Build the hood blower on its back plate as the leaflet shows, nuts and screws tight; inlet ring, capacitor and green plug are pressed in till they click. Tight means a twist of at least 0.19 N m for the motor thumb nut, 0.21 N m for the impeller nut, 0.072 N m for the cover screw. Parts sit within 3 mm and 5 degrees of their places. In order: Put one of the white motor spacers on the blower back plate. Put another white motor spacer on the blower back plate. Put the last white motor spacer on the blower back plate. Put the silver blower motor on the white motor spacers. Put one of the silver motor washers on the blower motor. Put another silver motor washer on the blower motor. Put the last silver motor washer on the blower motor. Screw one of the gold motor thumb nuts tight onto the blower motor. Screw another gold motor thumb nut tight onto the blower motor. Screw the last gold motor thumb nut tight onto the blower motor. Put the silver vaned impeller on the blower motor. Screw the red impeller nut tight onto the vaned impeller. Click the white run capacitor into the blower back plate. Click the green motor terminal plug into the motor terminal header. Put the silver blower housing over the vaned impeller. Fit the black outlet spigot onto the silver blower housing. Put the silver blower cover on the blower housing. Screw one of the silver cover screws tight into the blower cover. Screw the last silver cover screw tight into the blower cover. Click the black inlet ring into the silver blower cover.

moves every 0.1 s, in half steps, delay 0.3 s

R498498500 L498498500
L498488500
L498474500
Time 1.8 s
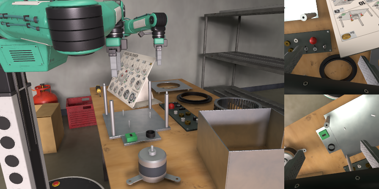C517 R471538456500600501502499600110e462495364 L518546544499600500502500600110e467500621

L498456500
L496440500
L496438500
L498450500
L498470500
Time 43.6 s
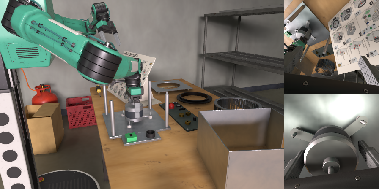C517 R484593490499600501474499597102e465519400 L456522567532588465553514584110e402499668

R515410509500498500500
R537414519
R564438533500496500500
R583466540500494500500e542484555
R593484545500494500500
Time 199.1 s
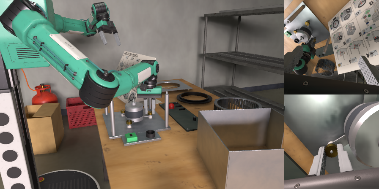C517 R503597495501600500401501514022e461540411 L456522567532588465553514584110e402499667

hold
R498498500500492500500
R498498500500454500500
R498498500500412500500
R498498498500392500500
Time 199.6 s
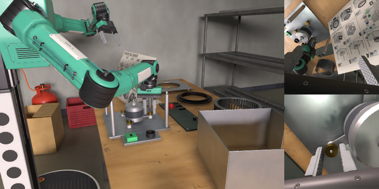C517 R503597495501600500401501513031e461540411 L456522567532588465553514584110e402499667

R498498498498390500500
R498498500498390502500e518470499
R498498500498388502500
R500498500500388502500
R498498500500388502500
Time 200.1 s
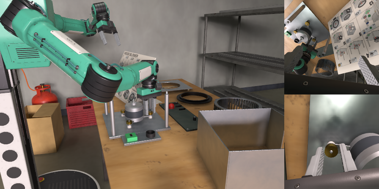C517 R503597495501600500423501436031e464535410 L456522567532588465553514584110e402499667

R498498500500390500500
R498498500500388500500
R498498500500388502500
R500496500500388502500
R500496498498388500500e514474503
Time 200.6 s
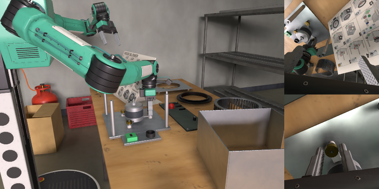C517 R503597495501600500515499401031e467528409 L456522567532588465553514584110e402499667

R498498498498388500500
R498498500500390502500
R498498500500390502500
R498498500498388502500
R498498500498388502500
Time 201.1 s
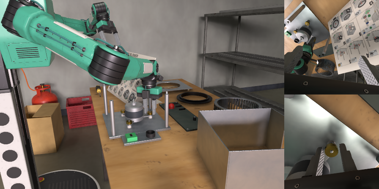C517 R503597495501600499592499461031e470522409 L456522567532588465553514584110e402499668

R498498500500388502500
R498498498500388502500e512478505
R498498500500388502500
R498498500500388500500
R498498500500388500500
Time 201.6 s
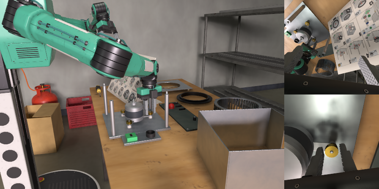C517 R503597495501600500581499558031e472518410 L456522567532588465553514584110e402499668

R498498500498388502500
R500498500498388502500
R500498500498388500500
R498498498500390500500e510478507
R498498500500396502500
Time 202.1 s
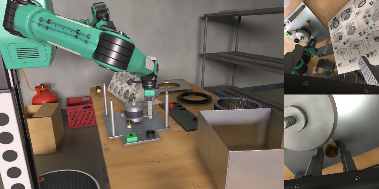C517 R503597495501600500492500600031e474513410 L456522567532588465553514584110e402499668

R498498500498434502500
R498498500498474500500
hold
hold
R498498500500502500492
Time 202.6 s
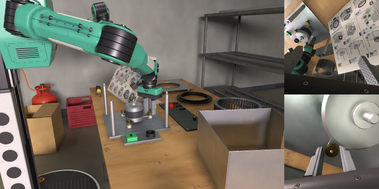C517 R503597495501600499423501564031e476508411 L456522567532588465553514584110e402499668

hold
hold
R498498500500500500492
hold
R498498500500500500492
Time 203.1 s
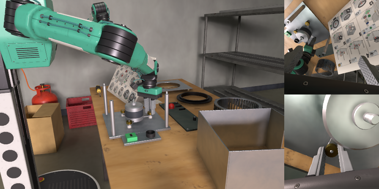C517 R503597495501600499423501564024e476508411 L456522567532588465553514584110e402499667

R498498500500508500500
R498498500502546498500
R498498500502586498500
R498498500502606498500
R498498500500610498500
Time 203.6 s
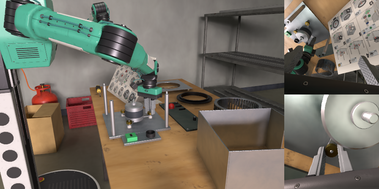C517 R503597495501600499427501568024e476508411 L456522567532588465553514584110e402499667

R498498500500612498500
R498498500502612498500
R498498500502612498500
R498498500502612498500
R498498500502612498500e494516500
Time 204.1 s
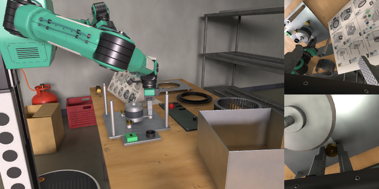C517 R503597495501600499515501599023e474513410 L456522567532588465553514584110e402499667

R498498500502612498500
R498498500502612498500
R498498500502612496500
R498498500502612496500
R498498500502612496500
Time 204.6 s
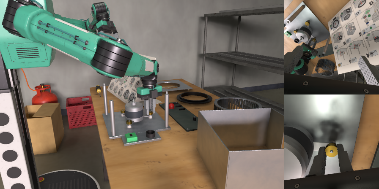C517 R503597495500600499592500539022e472517410 L456522567532588465553514584110e402499667

R498498500502612498500e494516502
R498498500500612498500
R498498500500612498500
R498498500500612498500
R498498500500612498500
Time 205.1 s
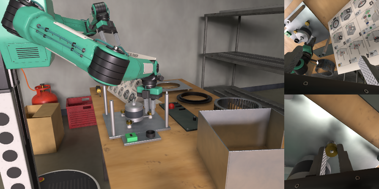C517 R503597495501600500581499442022e470522409 L456522567532588465553514584110e402499668

R498498500500612498500
R498498500500610496500
R498498500500610496500
R498498500500612498500e492520505
R498498500502614498500
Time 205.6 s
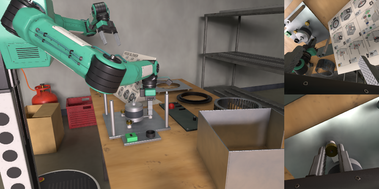C517 R503597495500600500492500400022e467528409 L456522567532588465553514584110e402499668

R498498500502612498500
R498498500502612498500
R498498500502612498500
R498498500502604498500
R498498500500566498500
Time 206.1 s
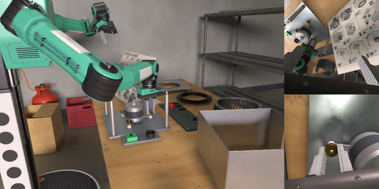C517 R503597495501600500411501454022e464534410 L456522567532588465553514584110e402499668

hold
R496498500500504500500
R496498500500500500492
R496498500500500500510
R496498500500500500509
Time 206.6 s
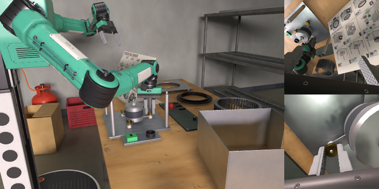C517 R503597495501600500401501513022e461540411 L456522567532588465553514584110e402499667

hold
hold
R500500498500492500500
R500498498500454500500
R498498500500412500500e516472495
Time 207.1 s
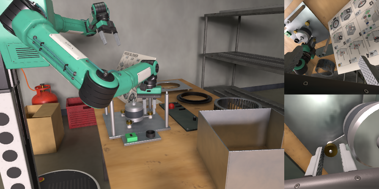C517 R503596495501600500401501513031e461540411 L456522567532588465553514584110e402499667

R498498500500390500500
R500498500498388500500
R498498500498388502500
R498498500500388502500
R498498498500386502500
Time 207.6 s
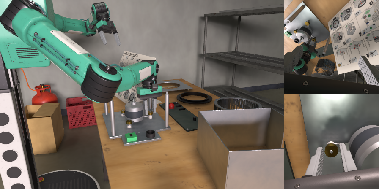C517 R503597495501600500412501452031e463535410 L456522567532588465553514584110e402499668

R498496498500386502500
R498496500500388500500
R498498500500388500500
R498498500498388502500e516474503
R500498500498386502500
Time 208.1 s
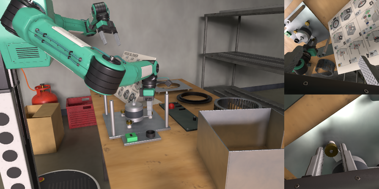C517 R503597495501600500496500400031e467529409 L456522567532588465553514584110e402499668

R500498500500386500500
R498498500500386502500
R498498498500386502500
R498498500500388502500
R496498500498388500500
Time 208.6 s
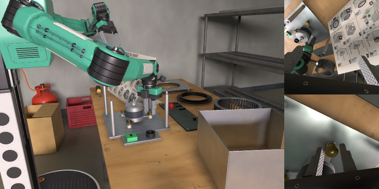C517 R503597495501600500584499446031e470523409 L456522567532588465553514584110e402499668

R498496500500394500500e512478505
R500498500500434502500
R500498498500476500500
R498500500500496500500
hold
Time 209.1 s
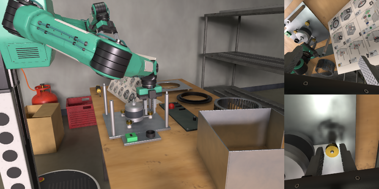C517 R503596495501600500592499540031e472518409 L456522567532588465553514584110e402499667

R498498500
R498498500500500500492
hold
R498498500500500500492
hold
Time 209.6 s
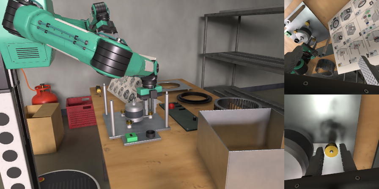C517 R503597495501600500590499544031e472517410 L456522567532588465553514584110e402499667

R498498500500508500500
R498498500500544500492
R498498500500582498500
R498498500500602498500
R498498500502606498500
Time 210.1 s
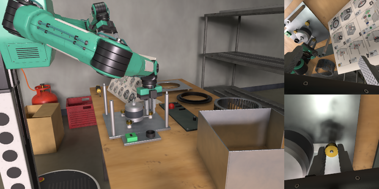C517 R503597495501600500592499539024e472517410 L456522567532588465553514584110e402499667

R498498500502606498500
R498498500500606498500
R498498500500608498500
R498498500500600498500e494514502
R498498500500564498500
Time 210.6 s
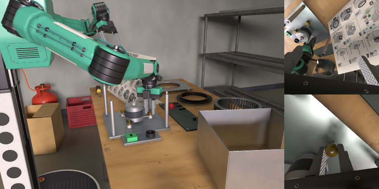C517 R503597495500600500587500450024e470522409 L456522567532588465553514584110e402499667

R498498500500524498500
R498498500500504500500
hold
hold
R498498500500520500500
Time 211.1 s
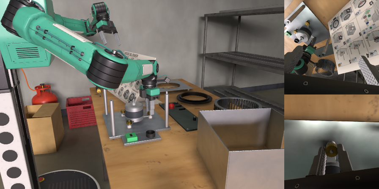C517 R503597495501600500545499411023e469525409 L456522567532588465553514584110e402499668

R498498500500536500500
R498498500500528498500
R498498500500512498500
hold
hold
R498498500500502500510
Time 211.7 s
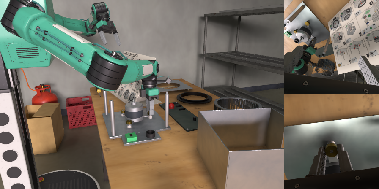C517 R503597495501600500531499405023e468526409 L456522567532588465553514584110e402499668

R498498500500502500508
hold
hold
hold
hold
